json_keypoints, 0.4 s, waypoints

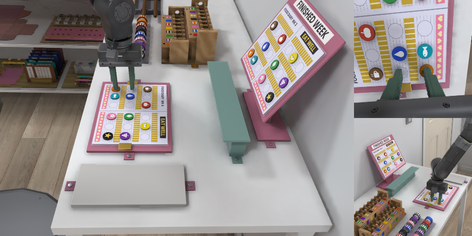R 494 129 29, 2 -1 -100, -99 14 -2, 36. Camera 482 -629 564, 17 73 -66, 98 -18 5
{"arm": {"points": [490.7, 129.7, 148.6, 521.3, 124.7, 29.3, 465.9, 132.6, 27.9]}}

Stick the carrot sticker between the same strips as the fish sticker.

{"arm": {"points": [494.9, 128.8, 139.7, 521.2, 124.9, 19.4, 465.7, 132.7, 20.1]}}
